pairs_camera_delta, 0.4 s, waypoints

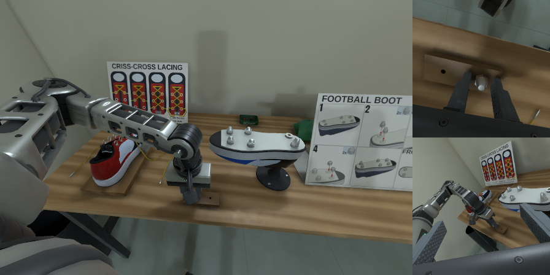R 280 27 114, -75 -27 60, 65 -13 75, 110. L -43 171 430, 0 78 62, -100 -4 6, 30. Base. Camera 432, 0 -78 -62

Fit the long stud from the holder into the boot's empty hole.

R: position x=+0 y=+0 z=+0 | L: position x=+0 y=+1 z=+1 rotation rx=+0.1 ry=+0.1 rz=+0.0 grip=-30 | base forward=+0 left=+0 turn_left=+0.0
